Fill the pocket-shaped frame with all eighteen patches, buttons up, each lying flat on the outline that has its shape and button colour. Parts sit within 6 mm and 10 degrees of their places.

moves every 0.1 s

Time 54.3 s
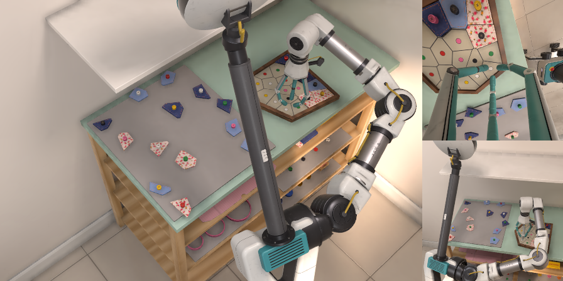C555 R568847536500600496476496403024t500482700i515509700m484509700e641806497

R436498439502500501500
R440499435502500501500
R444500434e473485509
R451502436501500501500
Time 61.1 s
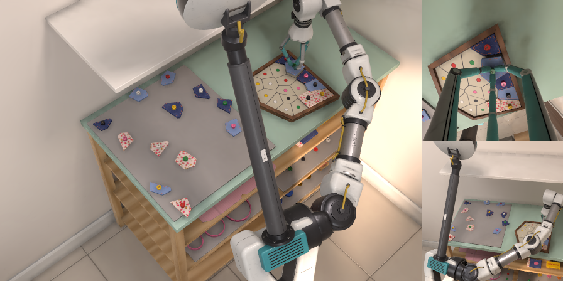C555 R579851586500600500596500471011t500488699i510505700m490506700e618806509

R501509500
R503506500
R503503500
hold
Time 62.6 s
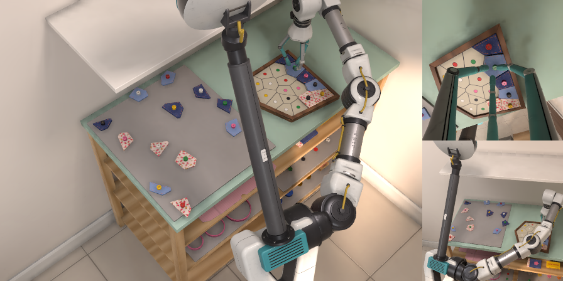C555 R577849585500600500596500472024t500483699i516509700m484509700e617805509

R460487473t500499500e492493500
R448491464
R441495459
R437498456
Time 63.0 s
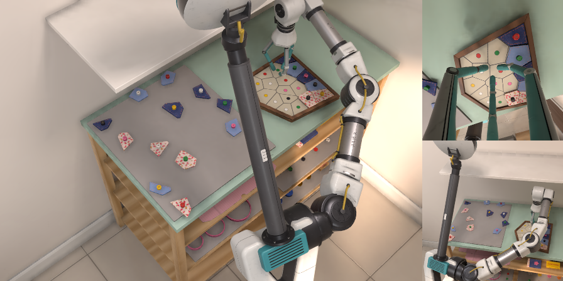C555 R560847575500600500596500472024t500482699i516509700m484509699e616802509

R435499455
R434499455
R434498455
R434498455
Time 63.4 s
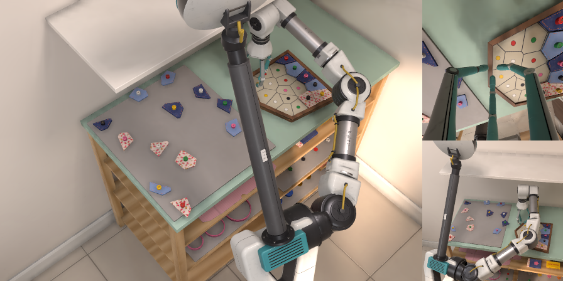C555 R539847561500600501596500472024t500482699i516509700m484509699e609802510

R435499456e465496504
R439501458
R447504463
R458506471
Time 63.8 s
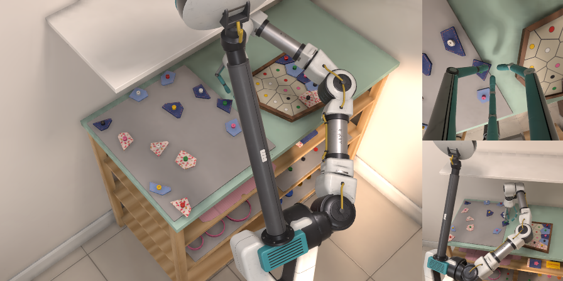C555 R519847548501600500596500472024t500482699i516509700m484509699e598800511

R470507479
R482505487
R492502493
hold
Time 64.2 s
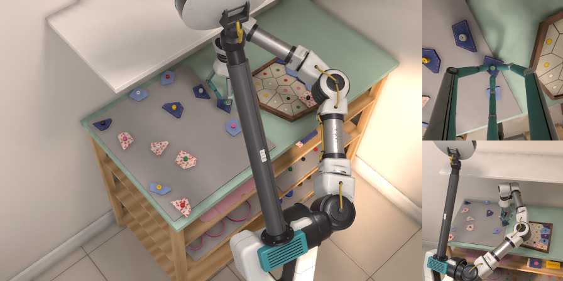C555 R513849544500600500596500471024t500482699i516509700m484509699e593800512

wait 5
R500499499
hold
hold
R500507499
R499515499
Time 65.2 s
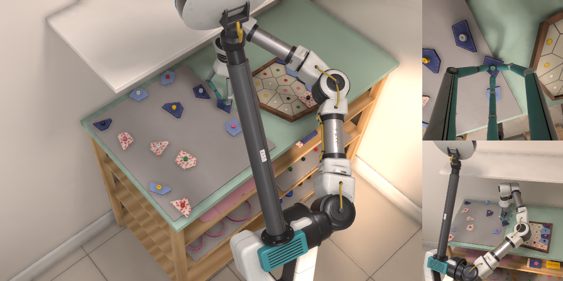C555 R513850544500600500596500472024t500482699i516509700m484509699e594801512

R499518499
R499514499t500502500i496498499m501499500
R500507499t500505500i495497499m503498500
R500503499
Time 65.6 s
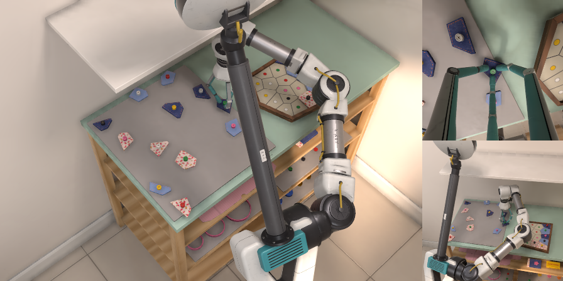C555 R513855544500600500596500472019t500484699i513508699m485508699e594803513

Rt500505500i496498500m503498500
Rt500505500i496498500m503498500
Rm503498500
Rt500501500i499499500m501500500
Rt500505498i494496497m506497497
Rt500507497i491494496m509495496
hold
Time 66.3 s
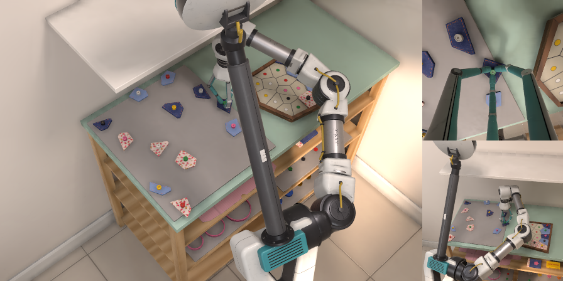C555 R513855544500600500596500472011t500490699i510506699m489506699e594803513

Ri492495497
R500496498t500505498
R500490498
R504483498500502500500
R511476498500505500500
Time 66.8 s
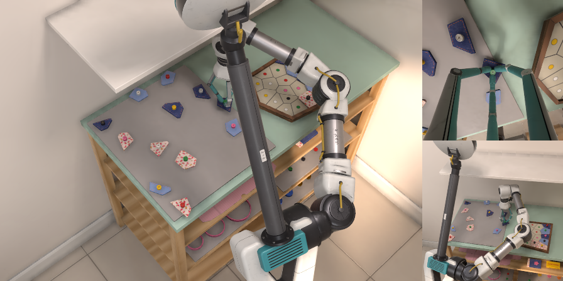C555 R514853544500600500596500471011t500490699i510506699m489506699e594803513

R524477498500509500500
R539480498500514500500
R553487497500519500500e545499494
R565492497500524500500
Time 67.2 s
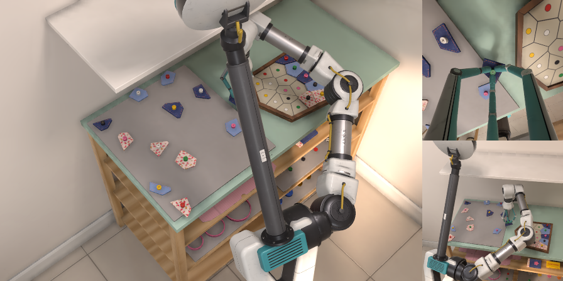C555 R527847544500600500590500455011t500490699i510506699m489506699e603801511

R572496496500527500500
R576498496500529500500
R577499496500529500500
R577498496500529499500
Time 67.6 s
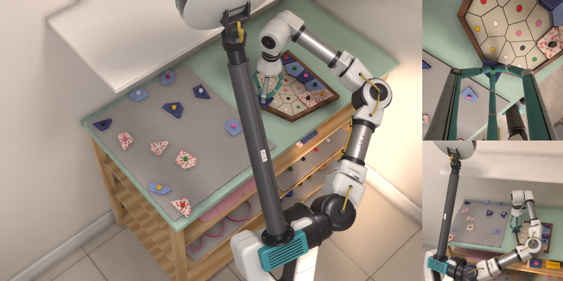C555 R551847543499600501571501429011t500490699i510506699m489506699e625803506

R573500496499527499500e555515477
R567502496499525499500
R556504496499521499500
R542504497500516499500
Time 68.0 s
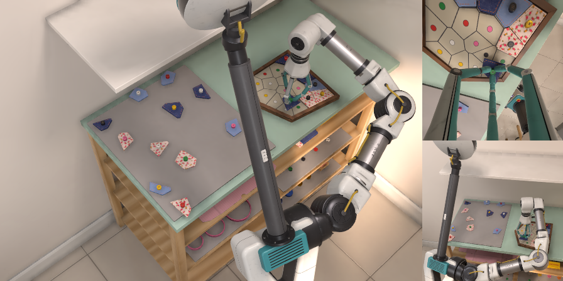C555 R573848542499600500549500413011t500490699i510506699m489506699e642808498

R527504498500511499500
R514502498
hold
hold
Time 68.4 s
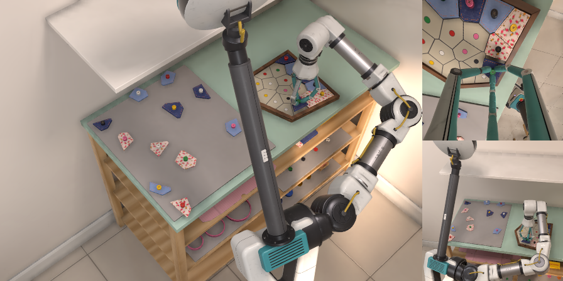C555 R578849541500600500542500409011t500490699i510506699m489506699e647810495

hold
R499498499
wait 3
R499498499
hold
hold
R500503499500501500500
R500508499
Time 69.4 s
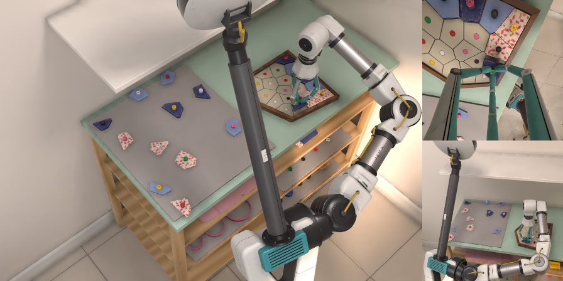C555 R578849542500600500542500409011t500490699i510506699m489506699e646810495

R500512499
R500512499500501500500
R501509499
R502506499
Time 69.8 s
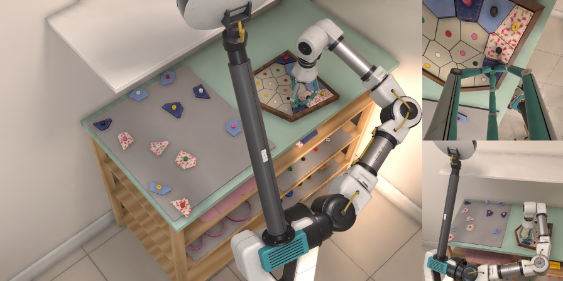C555 R578853542500600500541500409011t500490699i510506699m489506699e647812495

R502503498
hold
hold
R500499499i491497497
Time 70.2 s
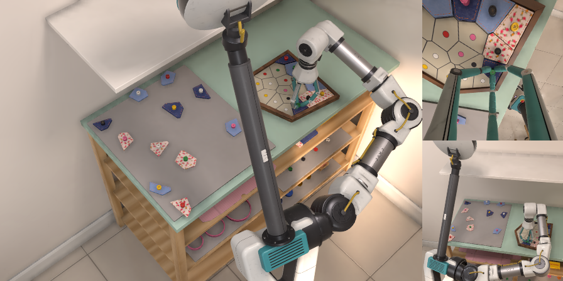C555 R579854542500600500541500409011t500489699i510506699m489506699e648813495

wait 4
R500500498t500504499i493497498m506497498
Rt500503499i495497498m505497498
hold
Rt500504499i494497498m506497498
Rt500505499i493497498m507497498
Rt500506499i492496498m508496498
hold
R500500499t500503499i496498499m504498499
